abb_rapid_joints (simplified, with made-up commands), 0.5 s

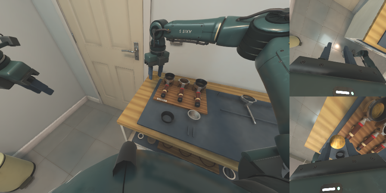R joints 111 23 -110 72 -68 85 25, 551 -131 172, 0 1 -100, 34 -94 -1, 46. L joints 105 74 -83 116 -84 92 25, 428 319 226, 29 -9 -95, -30 -95 0, 39. Torso joints 385. Base. Camera 110 -11 456, 71 -10 -70, -14 -99 0
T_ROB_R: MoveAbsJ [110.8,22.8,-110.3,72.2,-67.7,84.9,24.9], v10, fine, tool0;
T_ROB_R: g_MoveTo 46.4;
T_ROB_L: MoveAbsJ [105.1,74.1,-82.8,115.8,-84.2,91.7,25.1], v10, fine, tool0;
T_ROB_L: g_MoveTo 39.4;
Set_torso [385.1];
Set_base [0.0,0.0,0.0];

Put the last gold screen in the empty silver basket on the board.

T_ROB_R: MoveAbsJ [113.1,24.9,-109.6,74.7,-67.0,86.6,25.5], v40, fine, tool0;
T_ROB_R: g_MoveTo 36.9;
T_ROB_L: MoveAbsJ [105.1,74.0,-82.8,115.9,-84.2,91.8,25.2], v10, fine, tool0;
Set_base [0.0,-0.2,-0.1];
